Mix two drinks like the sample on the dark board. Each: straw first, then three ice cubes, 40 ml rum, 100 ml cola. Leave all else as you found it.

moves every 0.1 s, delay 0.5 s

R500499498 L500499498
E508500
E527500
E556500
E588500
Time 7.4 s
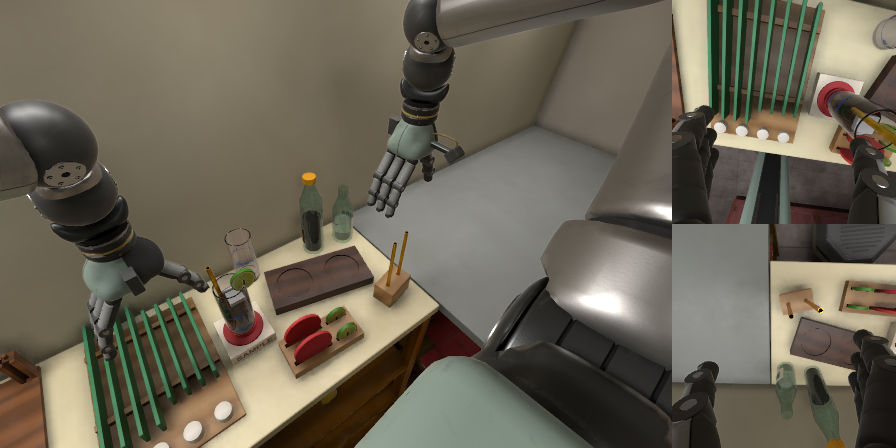C542 R536596383500600500427500432126t500425645i523574647m500574647r477574647e582498326 L430612322500600500574500568126t500576645i523426647m500426647r477426647e407517254 E458542

E616500
E639500
E653500
E658500
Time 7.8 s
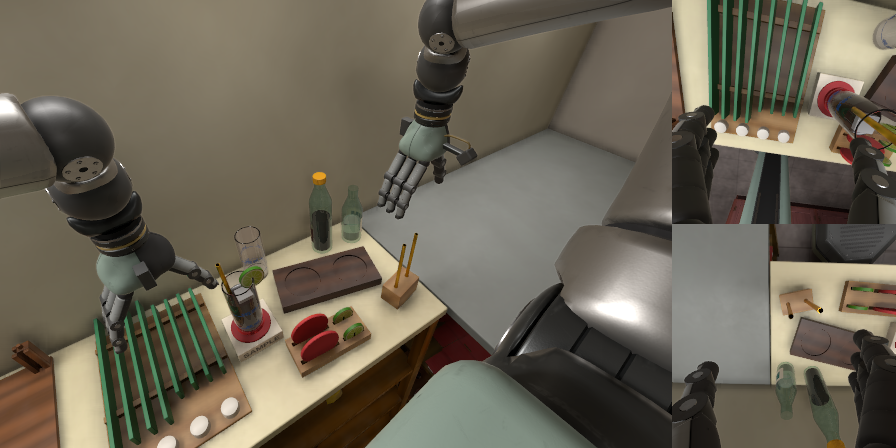C542 R550596379500600500420500439126t500425645i523574647m500574647r477574647e590498318 L440612328500600500580500560126t500576645i523426647m500426647r477426647e410517263 E464542

E654500
E641500
E618500
E589500
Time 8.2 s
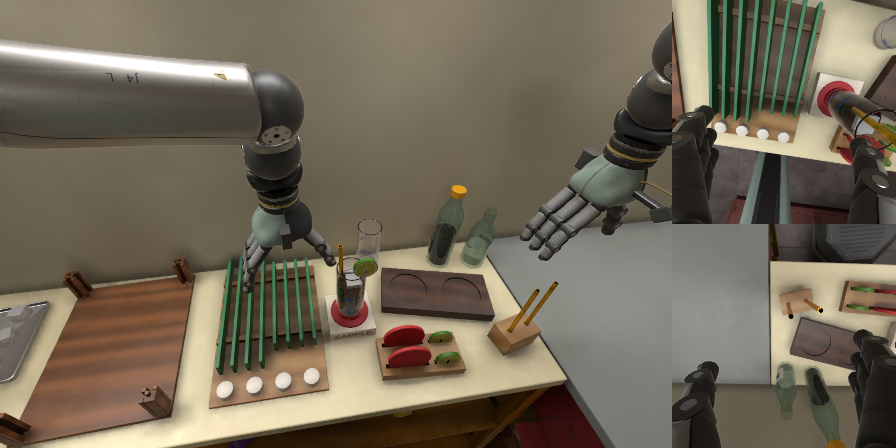C542 R621596332500600500401500490126t500425645i523574647m500574647r477574647e623498260 L500612347500600500600500510126t500576645i523426647m500426647r477426647e440517307 E495542

E555500
hold
hold
hold
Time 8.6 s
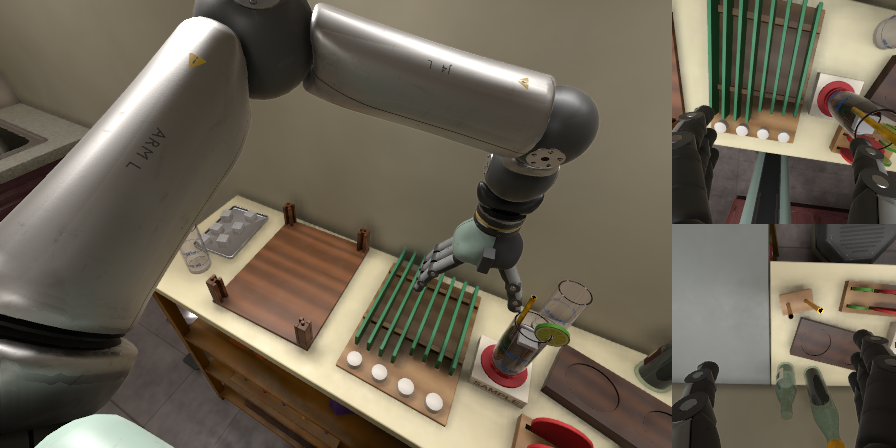C542 R658596244500600500414500550126t500425645i523574647m500574647r477574647e618498184 L569612327500600500586500449126t500576645i523426647m500426647r477426647e497517329 E531542

hold
hold
hold
hold
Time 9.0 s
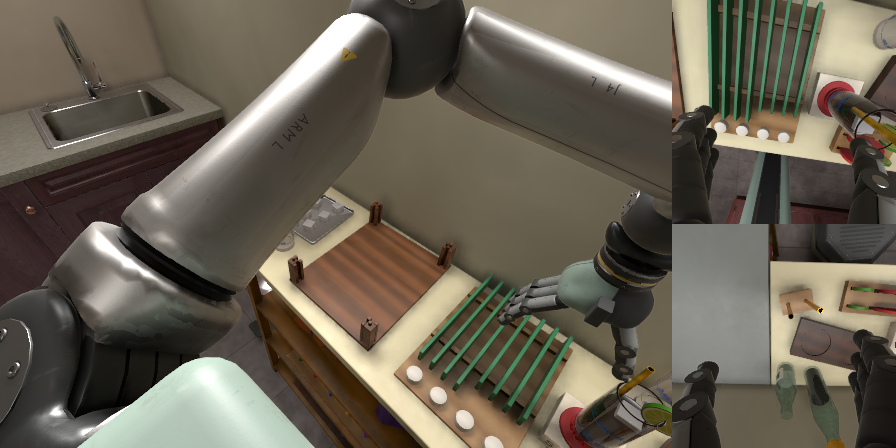C542 R658596215500600500424500566126t500425645i523574647m500574647r477574647e607498163 L586612313500600500575500434126t500576645i523426647m500426647r477426647e516517328 E542542

R498495500e502497502 L498496500e502498499
R498488500e502489502 L499488500e502490499
R498480500e502481503 L499480500e502482499
R498474499e501477503 L498474500e501477498
R498471499e500476503 L497472500e500476498
R498474500e501478503 L498475500e501478498
R498478500e502480503 L498479499e502481499
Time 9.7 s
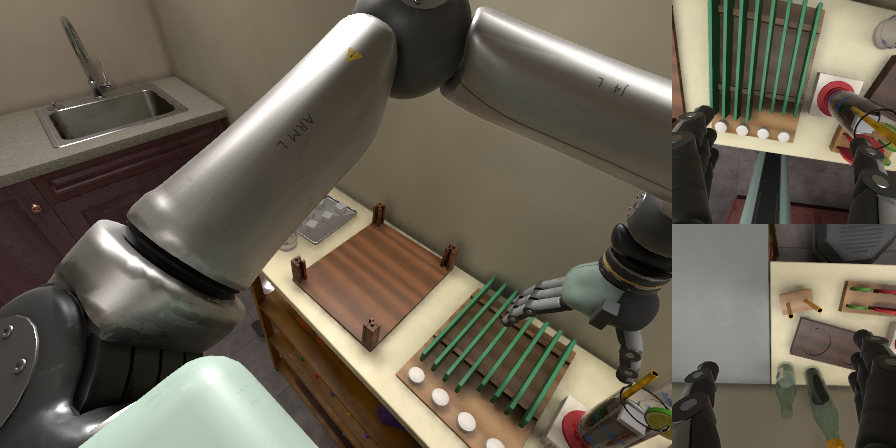C542 R658596214500600500425500566126t500425645i523574647m500574647r477574647e606498162 L586612312500600500575500434126t500576645i523426647m500426647r477426647e516517328 E542542

R499481500e503481503 L499481500e503482499
R499486500e505483502 L499486500e503485500
hold
hold
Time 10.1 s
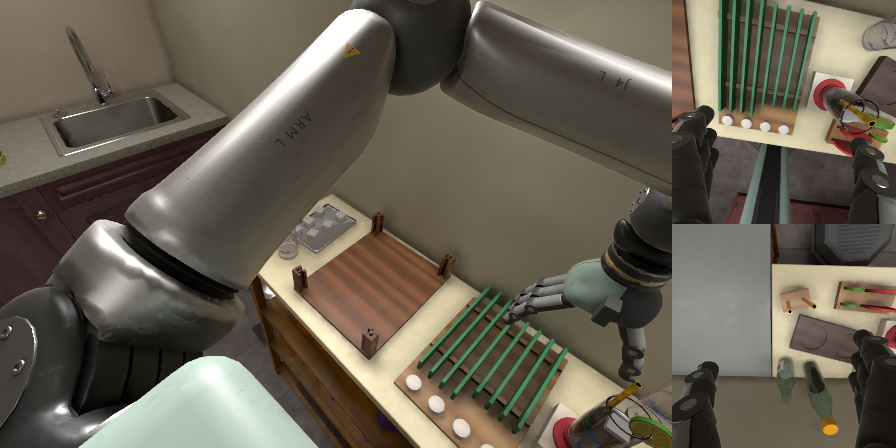C542 R658594214500600500425500566126t500425645i523574647m500574647r477574647e606497163 L586610313500600500575500434126t500576645i523426647m500426647r477426647e516516328 E542542

hold
hold
hold
B499498499
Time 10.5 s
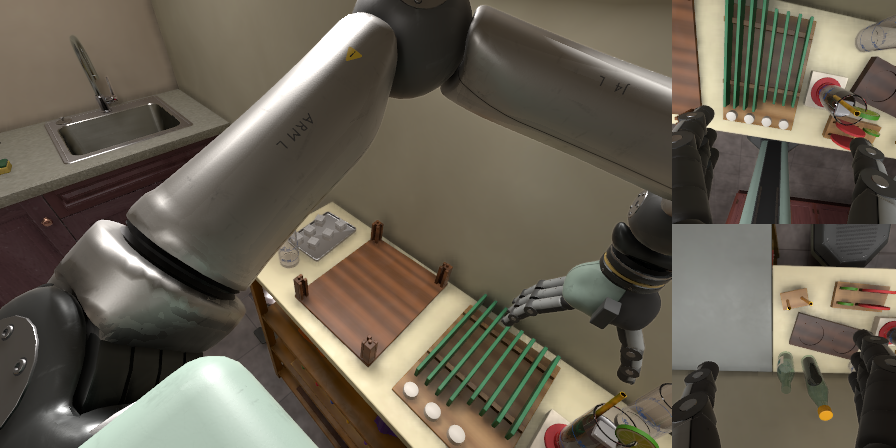C542 R658596214500600500425500566126t500425645i523574647m500574647r477574647e607498163 L586612312500600500575500434126t500576645i523426647m500426647r477426647e516517329 E542542

B494490495
B487478489
B479465483
B474456479
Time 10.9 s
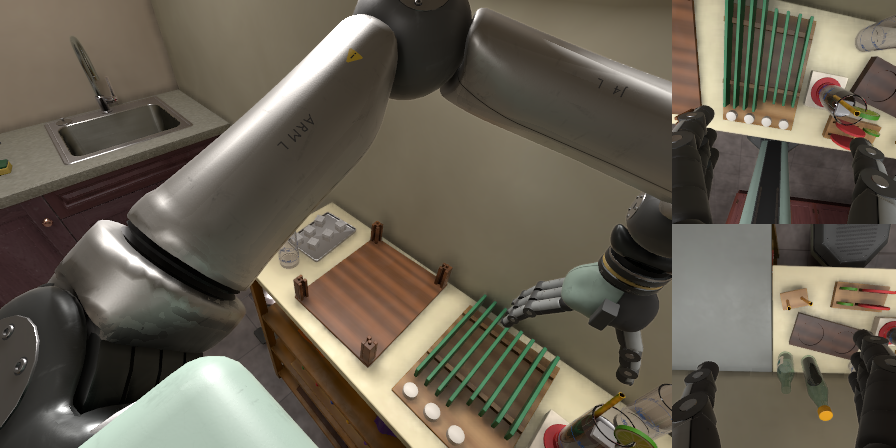C542 R658596214500600500425500566126t500425645i523574647m500574647r477574647e606498163 L586612312500600500575500434126t500576645i523426647m500426647r477426647e516517328 E542542

B471453477
B473457479
B478464483
B486476489
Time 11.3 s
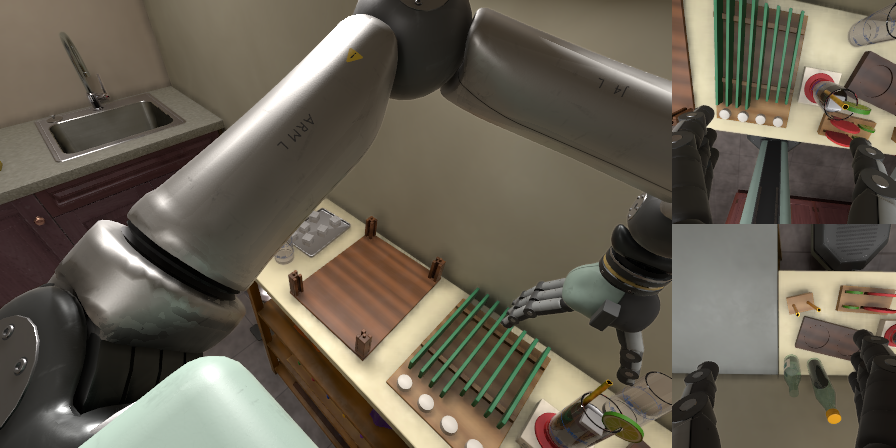C542 R658595213500600499425501566126t500425645i523574647m500574647r477574647e607498159 L586612311500600499575500434126t500576645i523426647m500426647r477426647e517517325 E542542

B495491495
hold
hold
hold
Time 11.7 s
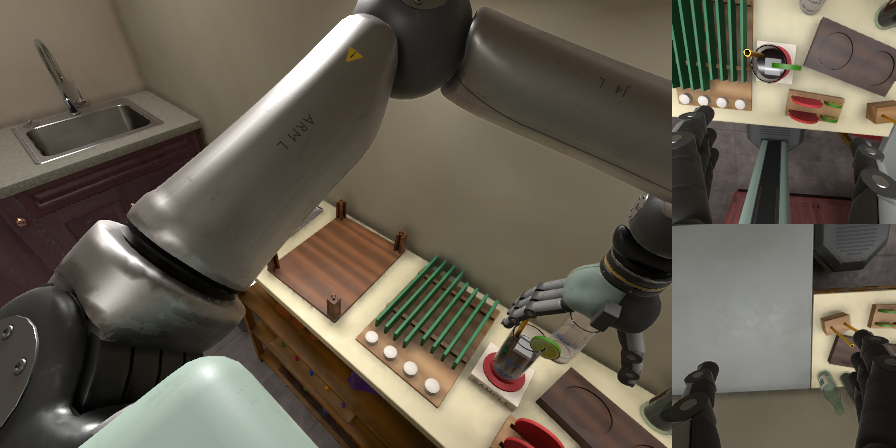C541 R657597215500600501425499566126t500425645i523574647m500574647r477574647e605498166 L586612313499600501575501434126t500576645i523426647m500426647r477426647e515517332 E542542

hold
hold
hold
hold
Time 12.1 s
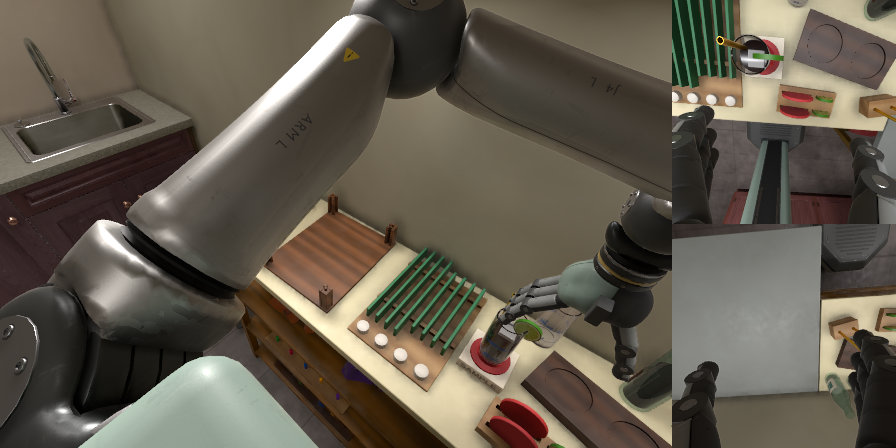C542 R658595215500600499425501566126t500425645i523574647m500574647r477574647e607498162 L586612313500600500575500434126t500576645i523426647m500426647r477426647e516517328 E542542

hold
hold
E498501
E482505
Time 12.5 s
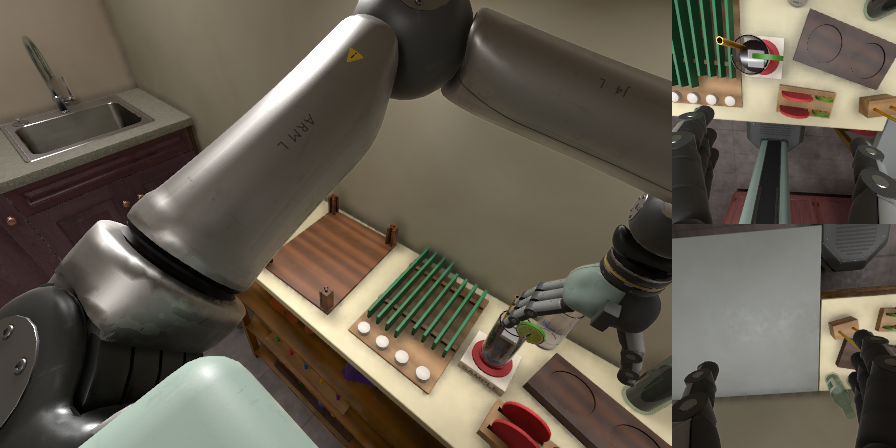C542 R658596214500600500425500566126t500425645i523574647m500574647r477574647e606498163 L586612312500600500575501434126t500576645i523426647m500426647r477426647e516517329 E542542

E452514
E420523
E398530
E395531
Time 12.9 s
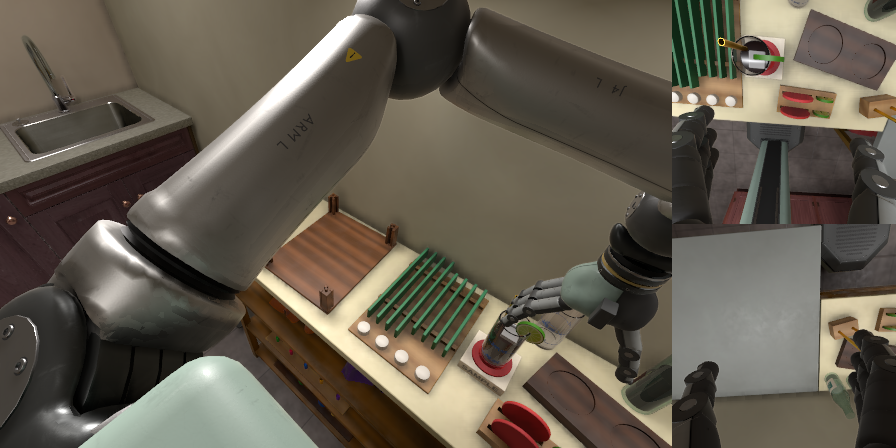C542 R658596214500600499425500566126t500425645i523574647m500574647r477574647e607498162 L586612313500600500575500434126t500576645i523426647m500426647r477426647e516517328 E542542

E411526
E443517
L499499498
hold
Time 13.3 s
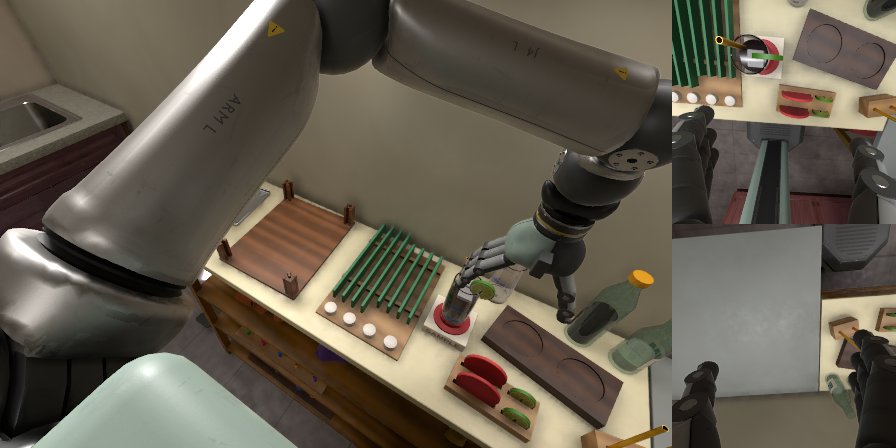C546 R657594258500600500410500543126t500425645i523574647m500574647r477574647e621497194 L561610333500600500590500457126t500576645i523426647m500426647r477426647e489516329 E526547

hold
hold
hold
hold
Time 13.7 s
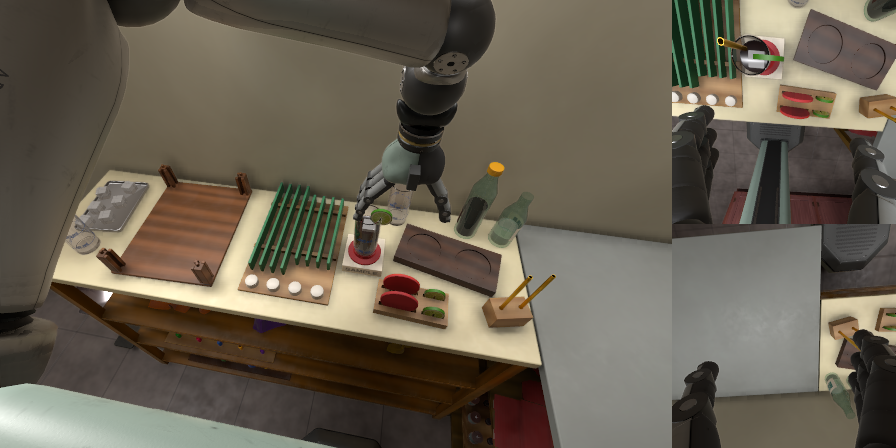C552 R642593303500600500401500514126t500425645i523574647m500574647r477574647e627495232 L527609346500600500599500486126t500576645i523426647m500426647r477426647e460514321 E509552

hold
L498499501
L494498507502499499500
L489497514503498498500
L484496522504498497500
L478495531506497497500e480504505
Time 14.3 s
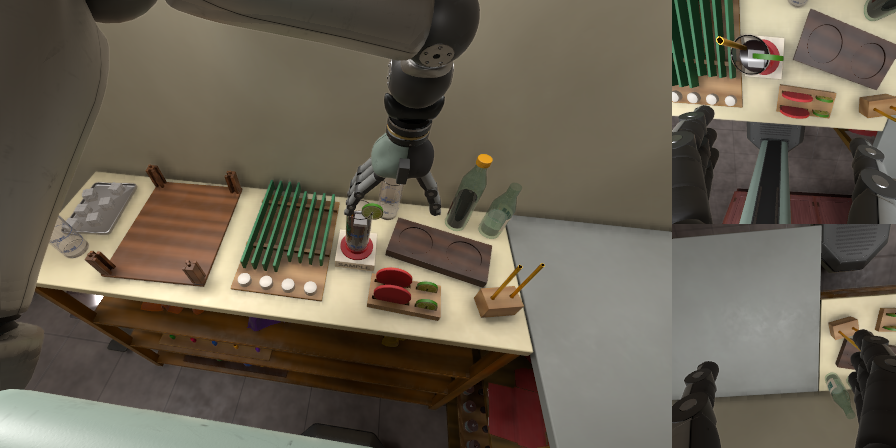C552 R641592305500600500401500513126t500425645i523574647m500574647r477574647e627495234 L526609347500600500599500487126t500576645i523426647m500426647r477426647e459514321 E508552

L471494538508496496500e474505505
L464494543509494496500e469505504
L456494547510493496500e465506503
L448494549511493497500e461506501
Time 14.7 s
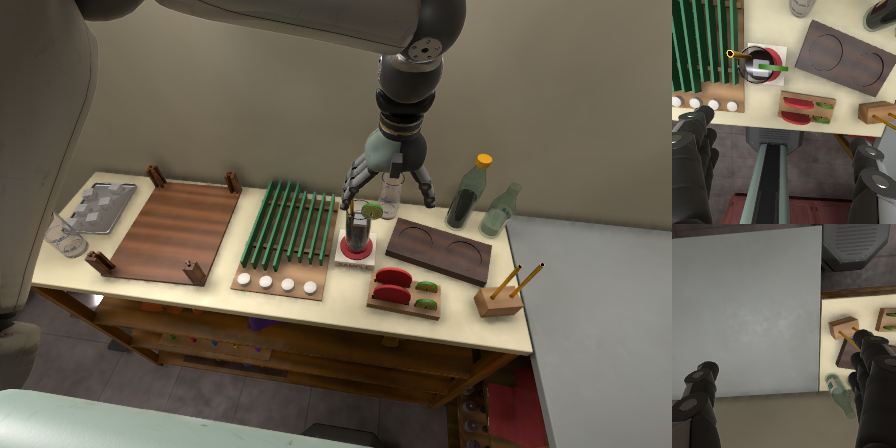C552 R641593305500600500401500513126t500425645i523574647m500574647r477574647e627495234 L522608353502600504599499489126t500576645i523426647m500426647r477426647e455514322 E508552

L439494550512492498500e457509499
L429494550513491499500e454511497
L421496547514490500500e452512494
L414498542513489502500e452513490
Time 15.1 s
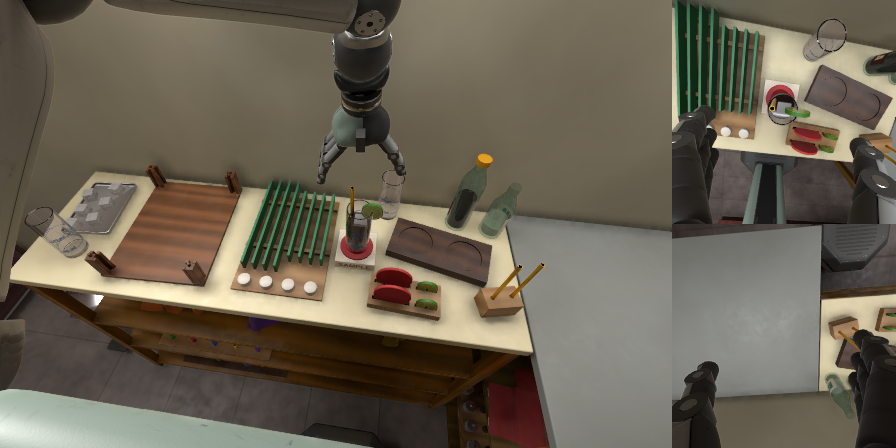C552 R641592305500600500401500513126t500425645i523574647m500574647r477574647e627495234 L508605372506598517600494497126t500576645i523426647m500426647r477426647e441515323 E508552

L406500536513487503500e452515487
L401501528512487504500e451516483
L397504520511487506500e453517480
L398506511510487507500e457519479
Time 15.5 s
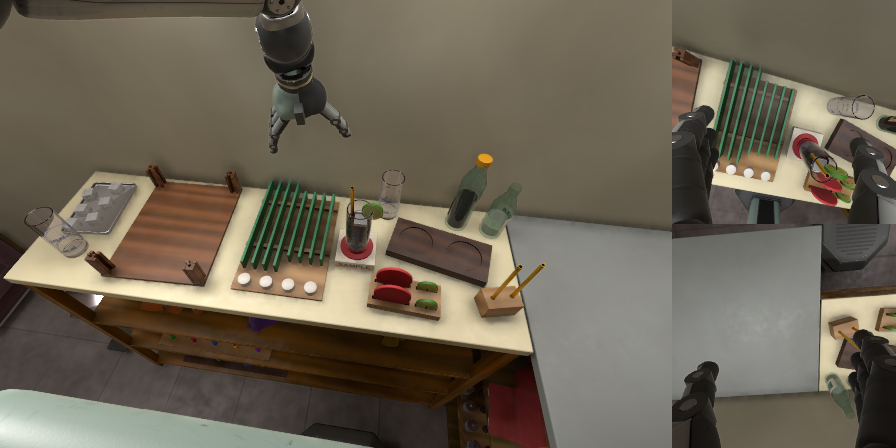C552 R641592305500600500401500513126t500425645i523574647m500574647r477574647e627495233 L478604393504593535599492508126t500576645i523426647m500426647r477426647e420519321 E508552

L398508502509486508500e459520476
L402509494507486508500e463520475
L409510487505487508500
L415511481504488509500
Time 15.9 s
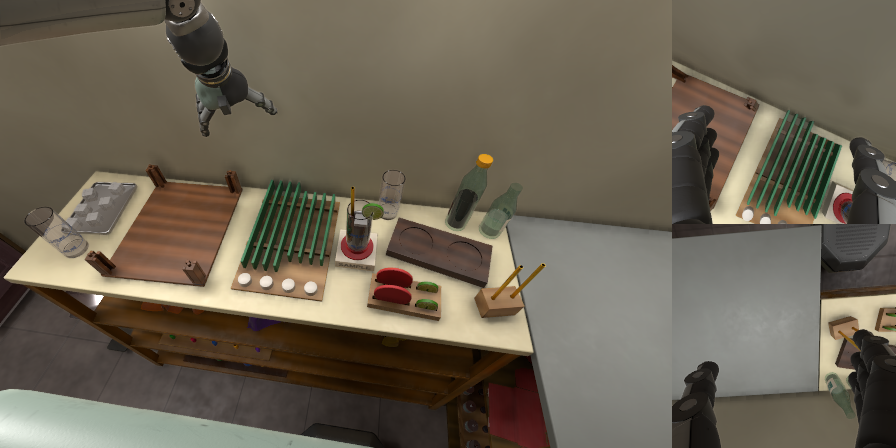C552 R641592305500600500401500513126t500425645i523574647m500574647r477574647e627495233 L436604406491586550597495526126t500576645i523426647m500426647r477426647e399526313 E508552

L424511478503489508500
L434509476502490507500
L445508476501491507500
L454508477500492506500
